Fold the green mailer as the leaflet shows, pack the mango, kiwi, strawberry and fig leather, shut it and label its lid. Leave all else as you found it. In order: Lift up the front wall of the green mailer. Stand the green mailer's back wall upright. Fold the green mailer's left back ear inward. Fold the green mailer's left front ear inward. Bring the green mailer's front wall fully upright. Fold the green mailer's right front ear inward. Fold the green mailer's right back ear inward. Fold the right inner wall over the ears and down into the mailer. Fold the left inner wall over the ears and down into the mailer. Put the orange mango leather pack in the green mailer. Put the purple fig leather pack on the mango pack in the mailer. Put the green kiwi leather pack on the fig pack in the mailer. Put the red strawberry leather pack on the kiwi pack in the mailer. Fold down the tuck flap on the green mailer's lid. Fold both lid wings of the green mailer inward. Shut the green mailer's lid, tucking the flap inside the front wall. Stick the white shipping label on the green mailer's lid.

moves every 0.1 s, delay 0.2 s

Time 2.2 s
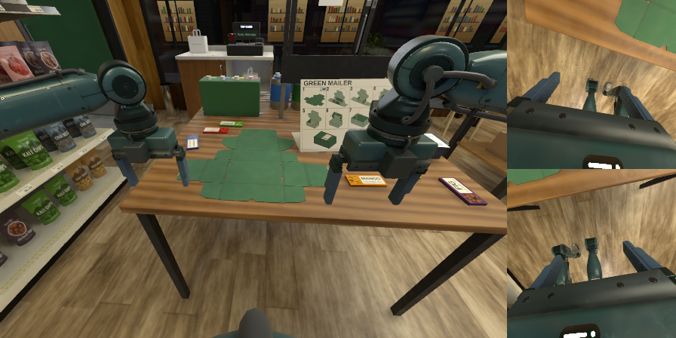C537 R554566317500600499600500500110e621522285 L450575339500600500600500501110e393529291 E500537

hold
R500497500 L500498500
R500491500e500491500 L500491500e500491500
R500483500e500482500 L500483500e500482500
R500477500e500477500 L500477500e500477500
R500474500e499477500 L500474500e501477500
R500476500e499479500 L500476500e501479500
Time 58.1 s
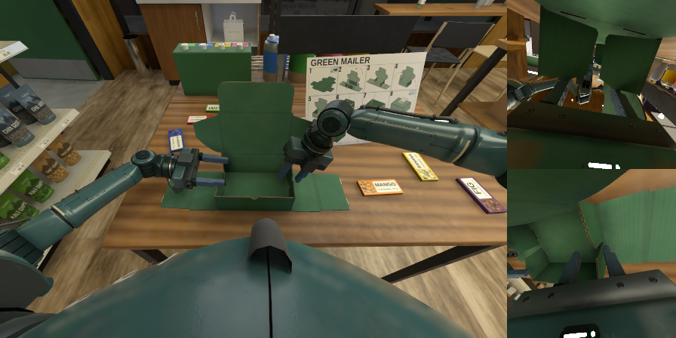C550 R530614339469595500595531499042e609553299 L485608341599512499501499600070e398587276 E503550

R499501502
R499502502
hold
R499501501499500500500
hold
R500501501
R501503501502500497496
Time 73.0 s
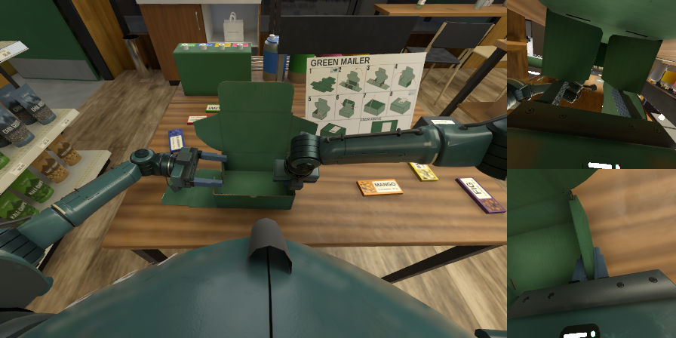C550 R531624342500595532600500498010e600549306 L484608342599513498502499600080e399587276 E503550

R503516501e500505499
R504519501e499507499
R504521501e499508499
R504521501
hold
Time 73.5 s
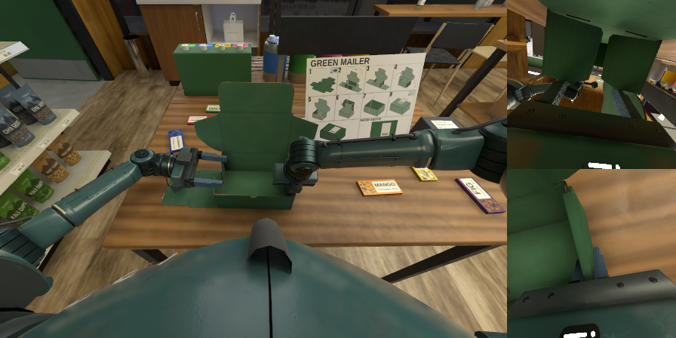C550 R531628342500595530600500498010e599550306 L483609342599513498502499600080e399588277 E503550

hold
hold
R504516502501500500490 L496505503499500502493
R504513502 L492499504499501502484
R503509502 L490489504
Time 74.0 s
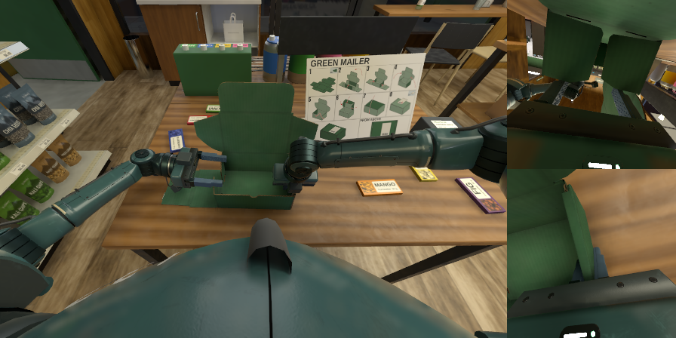C550 R531628342500596530600500498010e599550306 L483609342599513498502499600080e399588277 E503550

R503506502 L490480502501500501489
R503505502 L488485501507501503500
L485495501514502505490
L483499501517503506500
L483500501517504506490
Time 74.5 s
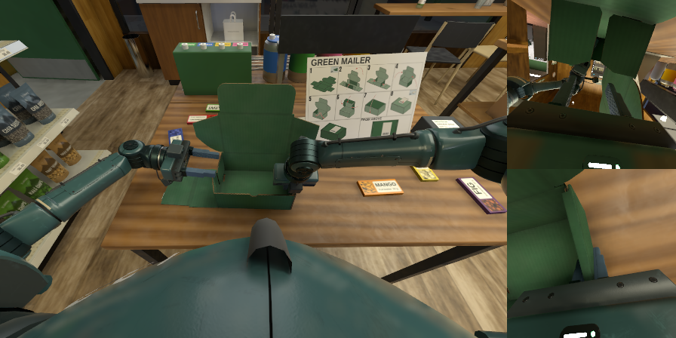C550 R531628341500596530600500498009e599550305 L478603343599517498503495600055e395583276 E503550

L483500501517504506500
L483500501517504506491
L483500500516505507500
L484500500516506507496
L486501501516506506500
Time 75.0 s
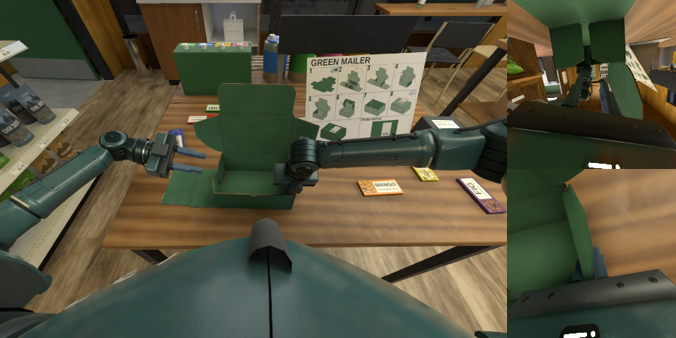C550 R531628341500596530600500498009e599550305 L469602343596529498512465593028e391579274 E503550

L488503501516506506497
L490503501516506507500
L490503501516507507497
L489503501515507507500
L489503501515508507496
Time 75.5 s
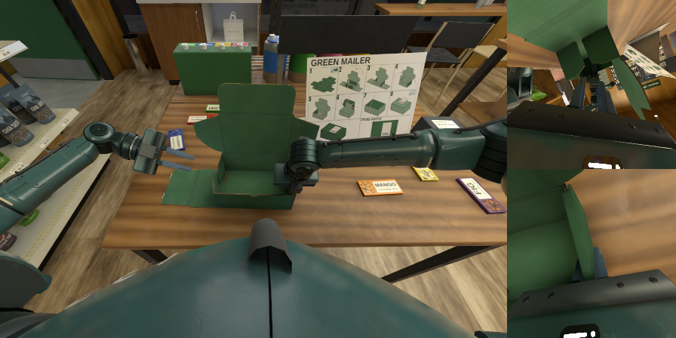C550 R531628341500596530600500498009e599550305 L461603343591541498528442576021e388576273 E503550

L490503501514508506500
L489503501514508506497
L489503501514509507500
L489503501514509507500
L490503501514510507500
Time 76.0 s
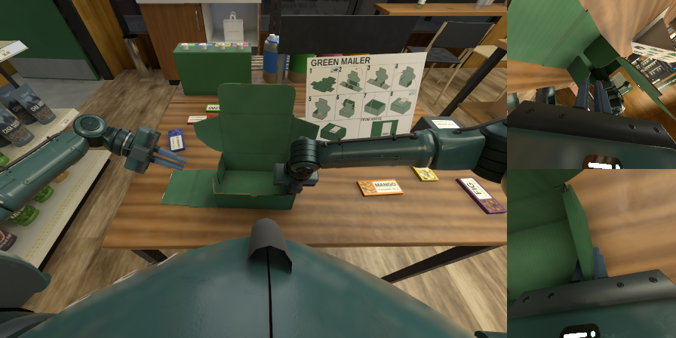C550 R531628341500596530600500498009e599550305 L455604343585553499546428552011e386574272 E503550

L489502501514510507496
L489502501513510507500
L488503501513511507495
L487505501512511507500
L484508501511510507500
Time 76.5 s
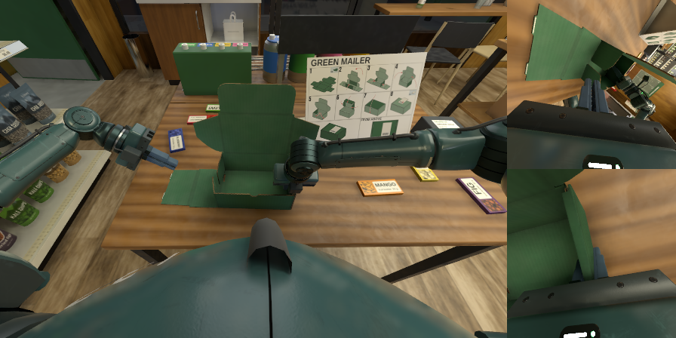C550 R531628341500596530600500498009e599550305 L450605343577563499561425525003e385571272 E503550

L478513501508508509500
L473519502505505511500
R502504501501500502500 L472527502502502512500
R503503501502500504500 L475533502501500512500
R503502501502500505500 L482538501e501503499
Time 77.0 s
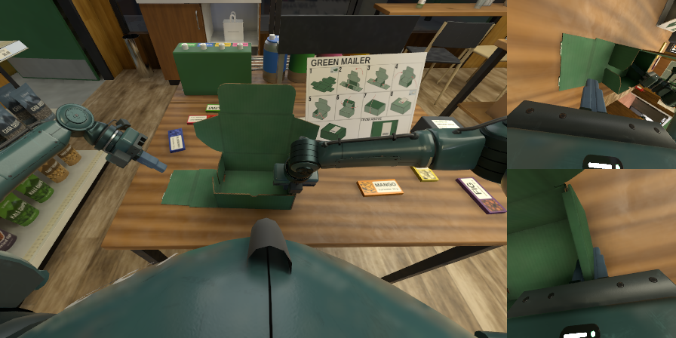C550 R532628341500596530600500498009e599550305 L438610343565576499576435498000e383569272 E503550

R502501501501500505500 L490539500
R501501501501499505500 L496525500500500501500
R502500501501499505500
L501500501
hold
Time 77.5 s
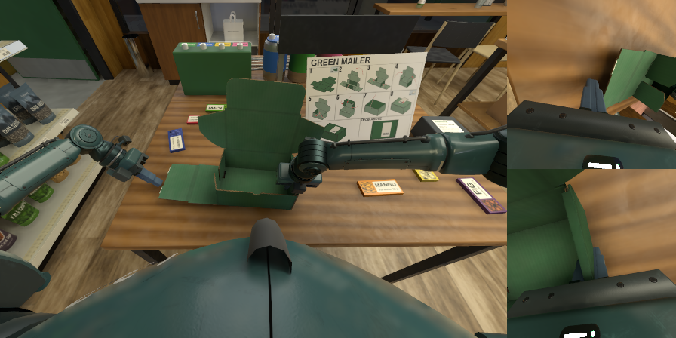C550 R532628341493595530600508497009e604551302 L430628343556583499583444498000e384571271 E503550

R499500501
hold
R500500501501500501500 L501500500
R500500500 L506500500
L512500499
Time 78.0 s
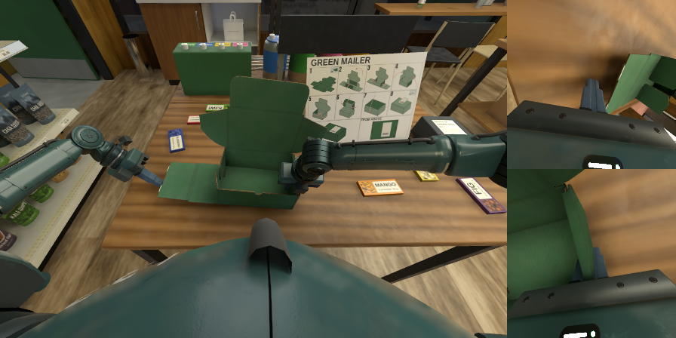C550 R532628341490595530599511498009e605551301 L430628344556583499583444498000e384571271 E503550

L515500499
L514499499
R499502500500500497500 L511494500500500499500
R499503500500500494500 L507488500500500498500
R499504500500500493500 L506484500500500497500
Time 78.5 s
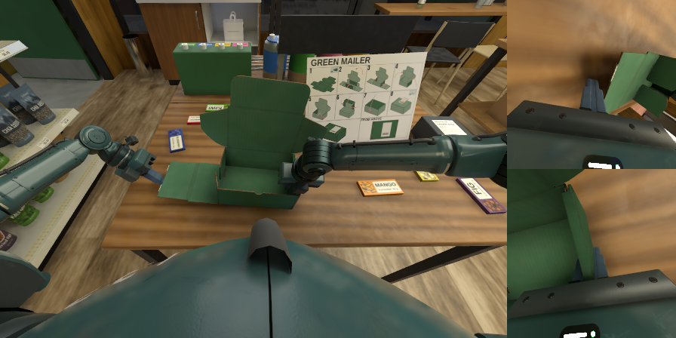C550 R532628341490595531599511498009e605551301 L436628343556583499583444498000e385572272 E503550

R499505500501500494500 L508482499499500497500
R499505500501500496500 L513475499499500496500
L520467500500500494500
L525465500500500493500
L529467499500500493510
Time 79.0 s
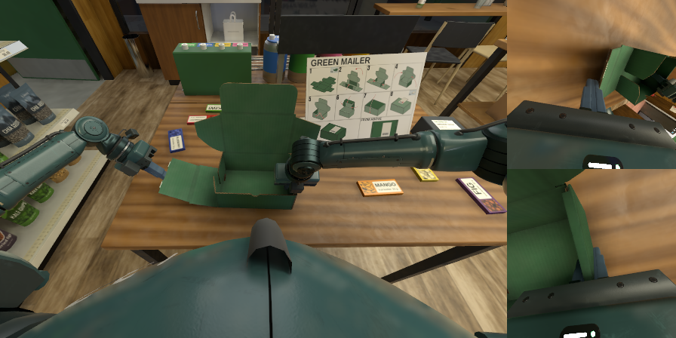C550 R532628341500596530600500498009e600550305 L441618343560580499580440498000e385571272 E503550

L533476498
L536487498499500499522
L535498499500500505500
L530506500500500510516
L525508500500500513500
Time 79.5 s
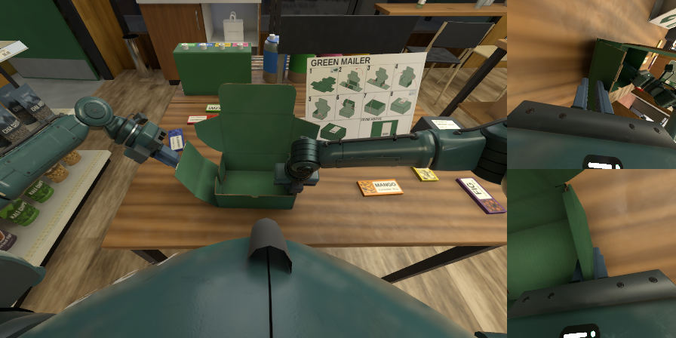C550 R532628341501596529600500498009e600550305 L455604343567575499575433498014e387571277 E503550

L522508500500500514511
L518506500501500511500
L515505500501500507500
L513504500
L513504500500500502500
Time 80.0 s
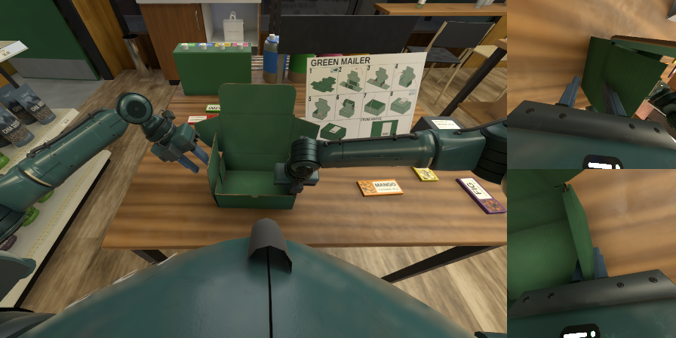C550 R532628341501596529600500498009e600550305 L470606343549587499587451498042e395573287 E503550

L512506499
L512508499500500502500
L511510499500500504500
L509511500500501506500
L508512500499501509500
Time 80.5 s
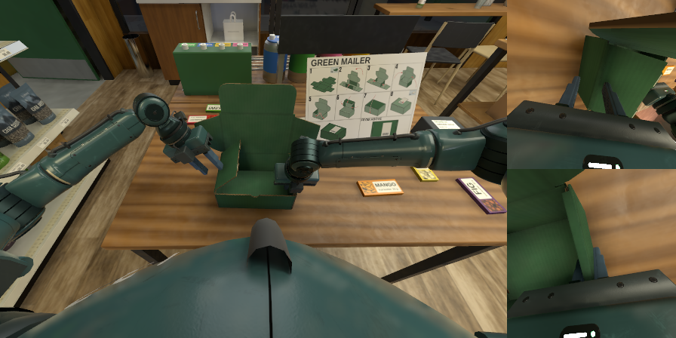C550 R532628341501596529600500498009e600550305 L476609343545589500589455498042e400575291 E503550

L507513500500500511500
L504509500500500508500
hold
hold
hold
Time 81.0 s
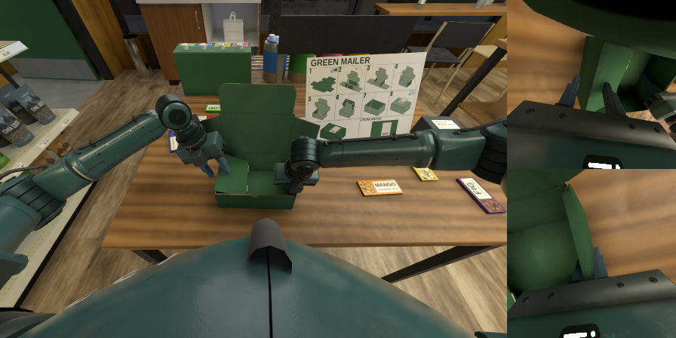C550 R532628341501596529600500498009e599550305 L480613343532595500595468497043e405575296 E503550

L503508499504499506495
L506513499507499512490
L505515499509499514500
L500516500511499513496
L498517501511498512500
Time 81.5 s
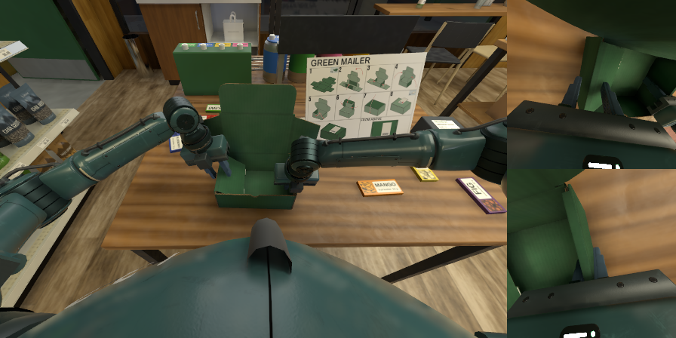C550 R532628341501596529600500498009e600550305 L481615342524597505597477497033e408575298 E503550

L498518501511498511504
L500518505511498508500e505503501
L501516508511499505490
L498509507507499503500
L495503503502500501479
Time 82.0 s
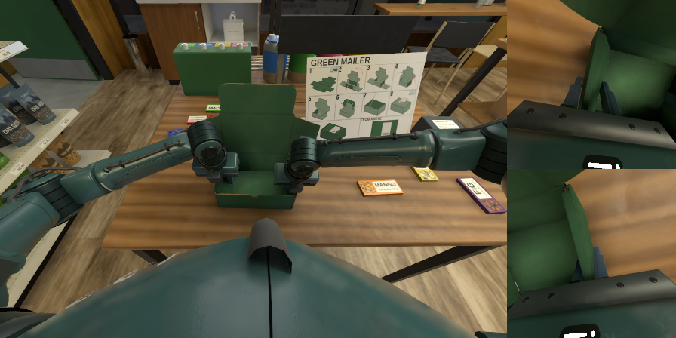C550 R532628341501596529600500498009e600550305 L482623343503597526600497497033e412577299 E503550

L493501502
L492501501
L495502501
hold
L497502501500499502493
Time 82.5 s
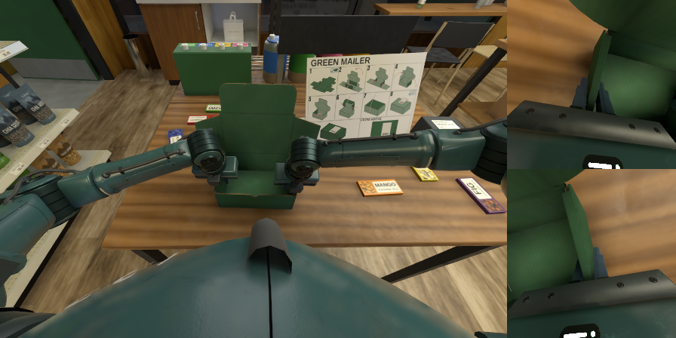C550 R532628341501596529600500497009e600550305 L480624345503595532600498497014e410577298 E503550

L498502501500499502493
L500502501499500501495
hold
hold
hold
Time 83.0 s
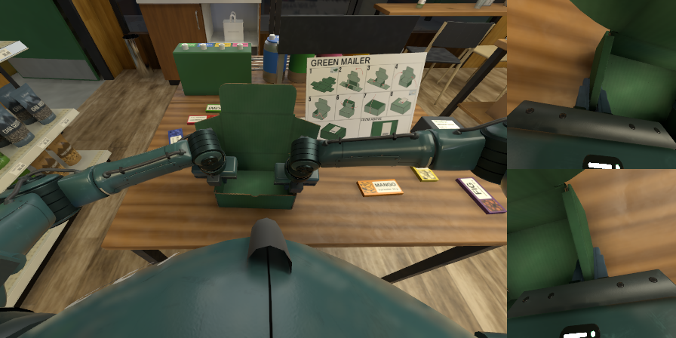C550 R532628341501596529600500497009e600550305 L480624345501595532600500497009e410577298 E503550

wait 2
L500508500499499500508
L499513500
L499517500499500500508
L498518500
L498517500
L498516500
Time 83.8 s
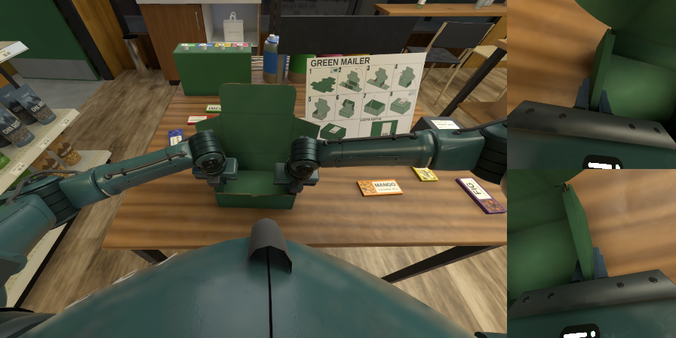C550 R532628341501596528600500497009e599550305 L479626345501595532600500497010e410578298 E503550

L498518500
L497520500500499500500
L497521500
hold
hold
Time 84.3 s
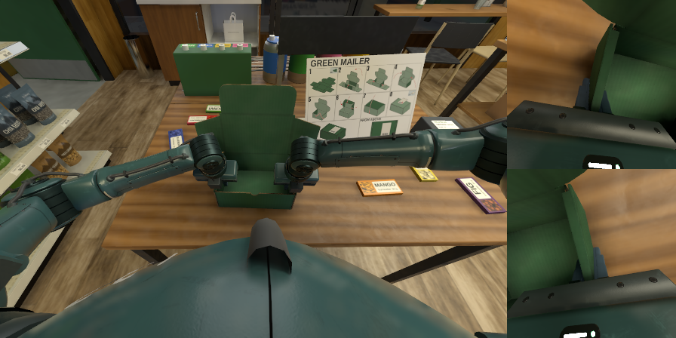C550 R532628342501596528600500497009e599551305 L479628346501595531600500497010e410579298 E503550

hold
R500503502503499500510 L498515500500499500490
R500501504 L498510500500499500510
R500499506 L499504500501499500509
R501496506502500500505 L500498500501500500514
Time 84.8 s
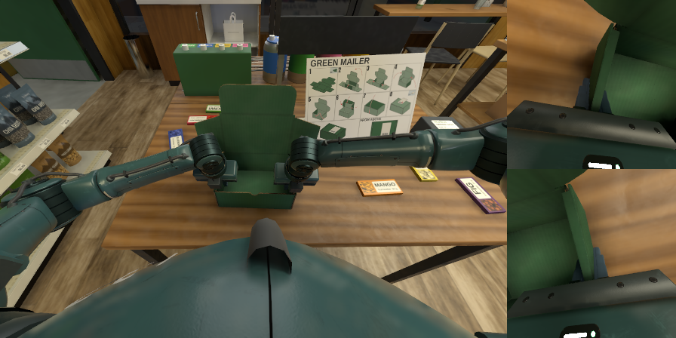C550 R532628341501596528600500497010e599550305 L479628345501595531600500497010e411579297 E503550

R501487503500500500500e501490501 L501487499500500500500
R500476500499500500500e502485501 L501475498499500500500
R500468498498500500500e504481500 L500466497498500500500
R500464496497500500500e505480499 L499463496497500500500
R500462495496500500500e504479499 L499462495497500500500
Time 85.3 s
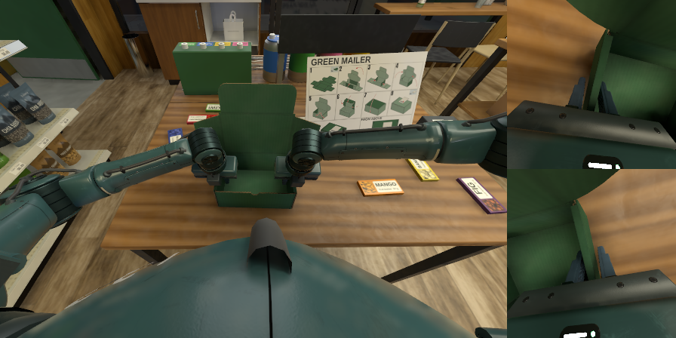C550 R532622342501596529600500498024e600546305 L480622344501595530600500498024e411577298 E503550

R499465495496500500500 L500464495497500500500
R500479498 L500478498
R500493500
R500500500 L500501500
hold
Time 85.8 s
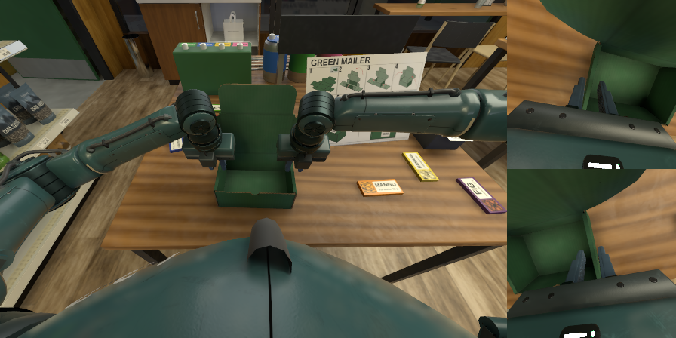C550 R532604341500597524600500498024e602537304 L479604342501597525600500498024e411570303 E503550

hold
hold
hold
R500501499
hold
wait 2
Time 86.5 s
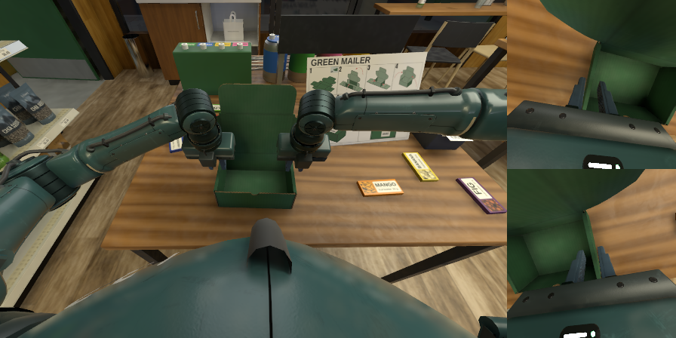C550 R532604340500597524600500498024e602537304 L480604342501597525600500498024e411570303 E503550

R500494500 L485497488497500500500
R500485500 L470494476494500501500
R499471500 L463492471493500501500e466488481
R500460500 L464492471493500500500e463478480
R500453500 L464491472493500500500e464477477
R500454500 L464492471493500500500e467482473
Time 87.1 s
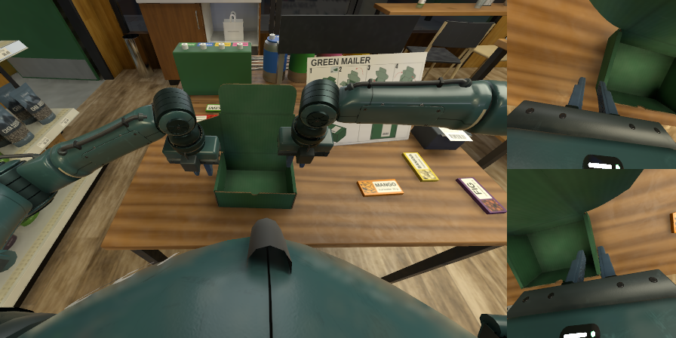C550 R532598340501597524600500498024e603534304 L470602334500598519600500498024e402568297 E503550

R500471500 L465492471493500501500e470485471
L465492471493500501500e471483468
R500500500 L464492471493500501500
L467493473494500500500
L480495484496500500500
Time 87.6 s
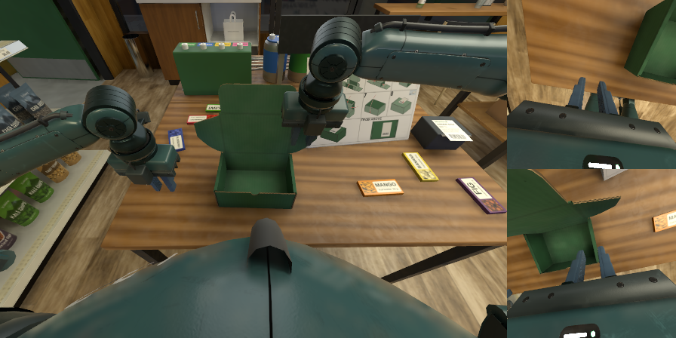C550 R532580340500597524600500498024e603525303 L450597318500600507600500498024e384557282 E503550

hold
L500500500
hold
hold
hold
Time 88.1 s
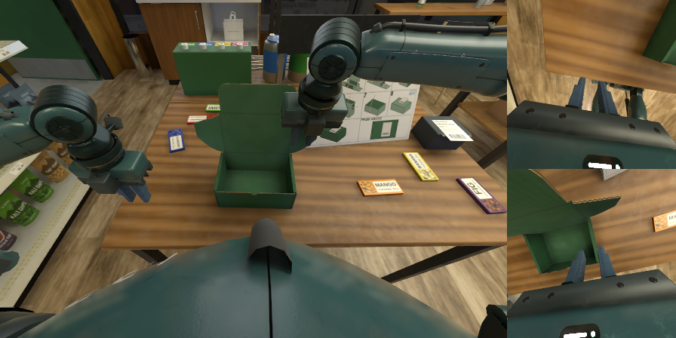C550 R532580340501597524600500498024e603526303 L441595311500600501600500498024e378552272 E503550

B500499498
B501494494
B502487488
B503480481
B504475475
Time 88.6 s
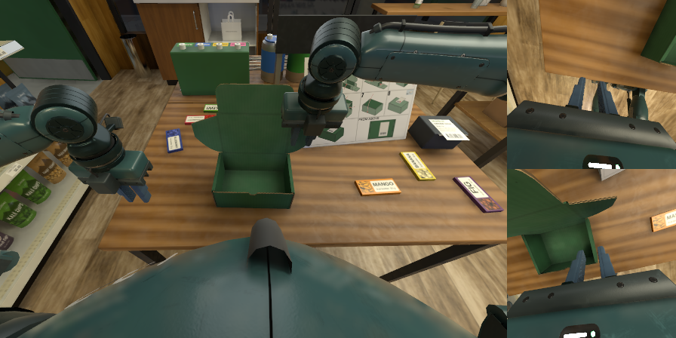C550 R532580340501597524600500498024e602526303 L441595311500600501600500498024e377552271 E503550

B505471470
B505468467
B505466465
L500500500 B504465465
B504466466
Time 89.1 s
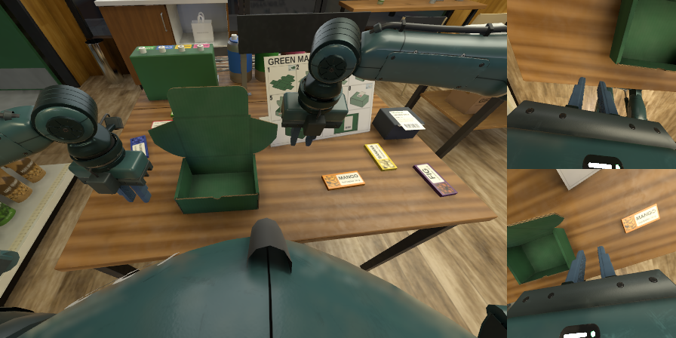C550 R532580340501597524600500498024e600526304 L441595311500600501600500498024e375552270 E503550

B505468468
B505472471
B504476475
B502482481
B501488488
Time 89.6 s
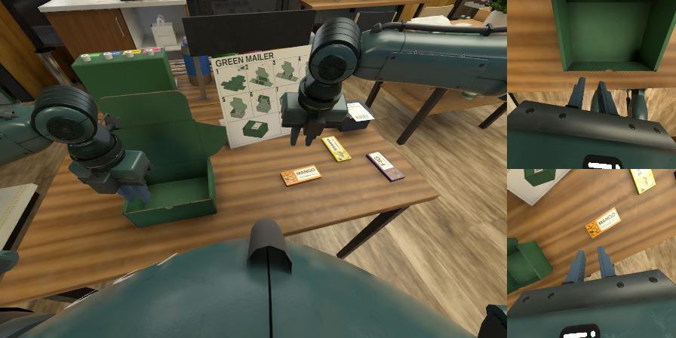C550 R532580340500597524600500498024e601526303 L441595311500600501600500498024e376552270 E503550

B501495495
hold
hold
hold
hold
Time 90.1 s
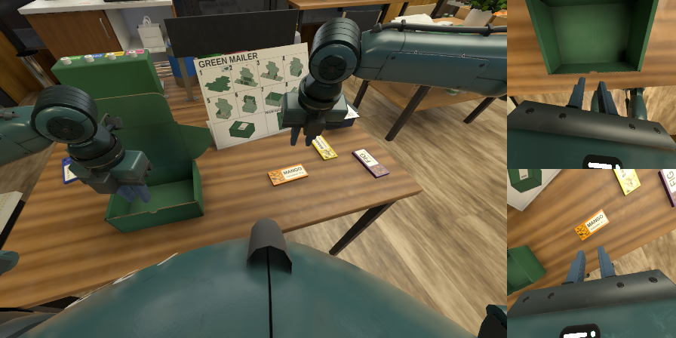C550 R532580340501597524600500498024e603526303 L441595311500600501600500498024e378552272 E503550

hold
hold
R520508507498497499508 L519503509500507500507
R541516515496494499516 L539506517500515500513
R551521519495493499500 L549507521500518500500
R550520518495493499510 L548507521500518500510e538510546
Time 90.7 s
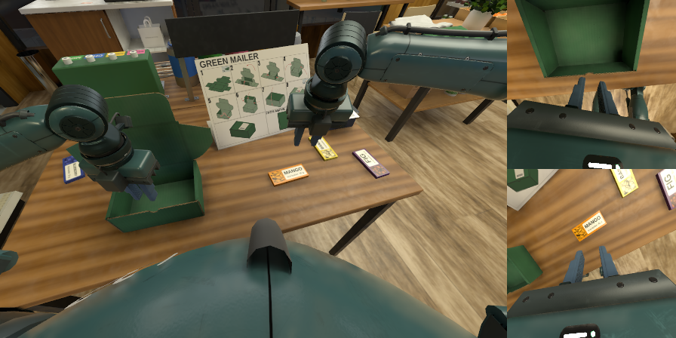C550 R538582342501598522600499501034e605527302 L447596313500600501600500491029e380554276 E503550

R549518518496493499500 L547507521500517500500e537497543
R549519518496493499508 L547507521500517500506e537494538
R549520518496493499500 L547507521500518500500e540499533
R549519518496493499508 L546507520500518499506
R549518518496493499500 L546507520500517499500
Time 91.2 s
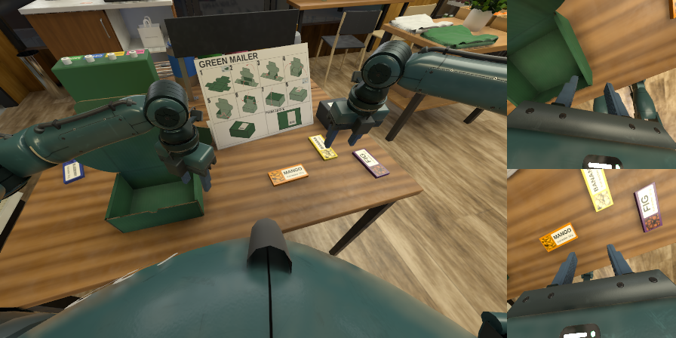C550 R564593352500599513599498514056e617533293 L472600325500600500591500458049e400558300 E503550

R548518518496493499508e501505499 L547507520500517500506
R549519517496493499500 L548507521500518500500
R549518518496492499508 L547507520500518499506
R548519518496492499500 L546507520501517499500
R544518516496493499500 L546507521501517499507
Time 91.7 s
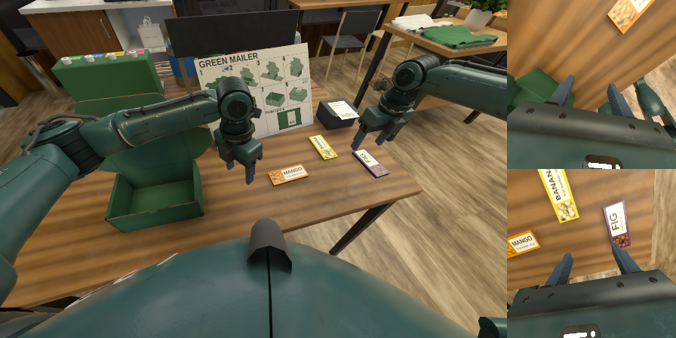C550 R591603362500600505596499527077e620538290 L498604336499600499572500431065e425560313 E503550

R527511510 L547507521500517499500
R509503504 L547507520500518499506
R501499501500499500500 L547507520500518499500
L544507519500516499500
R499500500 L527505512501510500500
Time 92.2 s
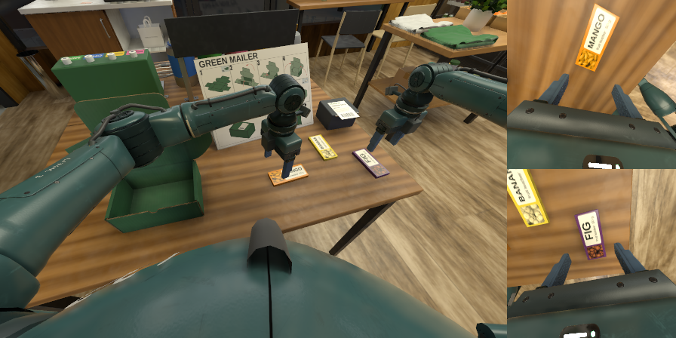C550 R606609368500600500594500534081e615542294 L520608346500600499549500413080e451558318 E503550

L509502504
L500500501
R500500500
R501503500 L500503501
R501516500 L501515505499501499500
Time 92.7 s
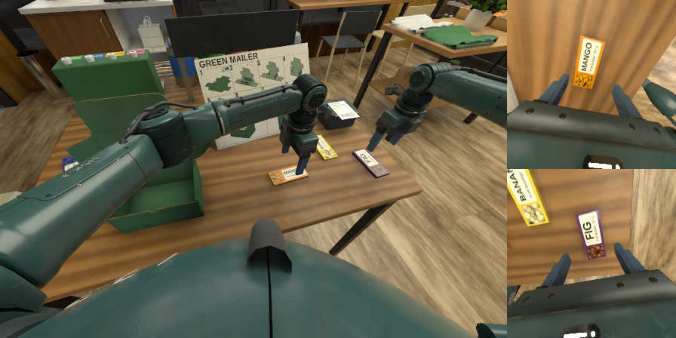C550 R606609368500600500594500535081e615542294 L532610352499600500534500406080e467555316 E503550

R500529500 L502529509499502499500
R500534500e495512502 L503534510500502500500
R500531500500501500497 L503531508501501500497
R500525500 L501525504
R500519500500500500497 L500520501
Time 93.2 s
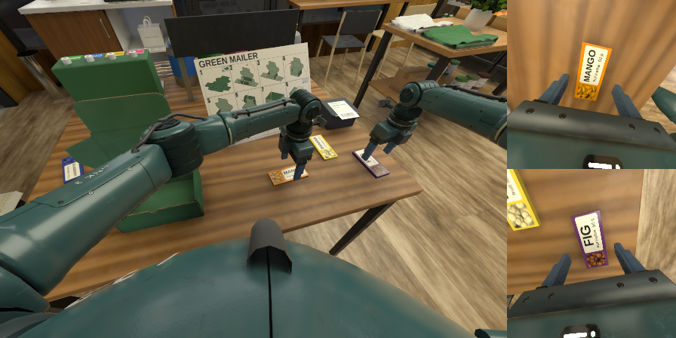C550 R606621368500600500594500535079e614546295 L533621355500600500532500405080e470559314 E503550

R500513500 L500514500500500500497
R500508500500500500497 L501509500
R500504500 L500503500500500500497
R500501500501500500497
L500500500500500500497
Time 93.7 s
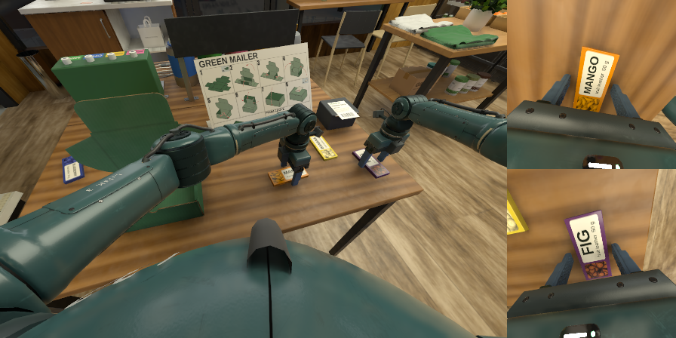C550 R606629368500600499594500534072e611551296 L533630356500600500532500405071e474563312 E503550

R500500500500500500497
L500500500500500500497
R500500500500500500497
L500500500500500500497
R500500500500500500497
